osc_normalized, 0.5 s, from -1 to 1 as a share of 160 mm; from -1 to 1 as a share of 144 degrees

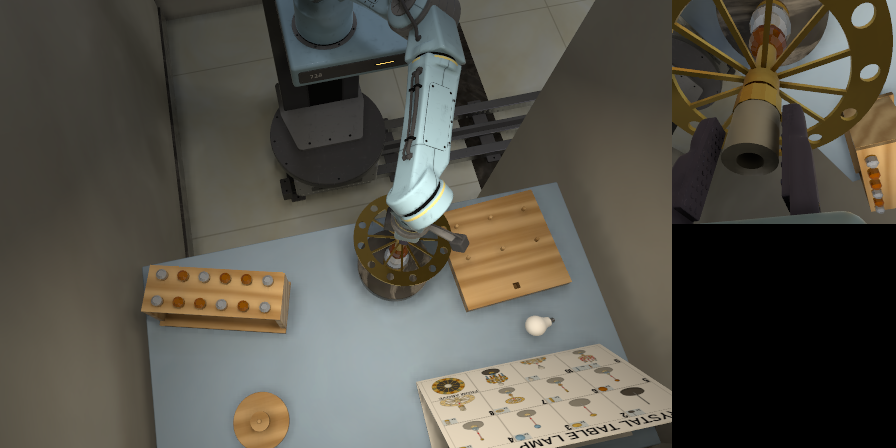R 711 28 1027, -1 -1 -100, 91 -42 0, 41. Base. Camera 996 -148 1947, -35 6 -94, 21 98 -2

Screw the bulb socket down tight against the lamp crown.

[-0.016, 0.115, -0.005, 0.005, 0.003, 0.431, -0.13, 0.000, 0.000, 0.000]
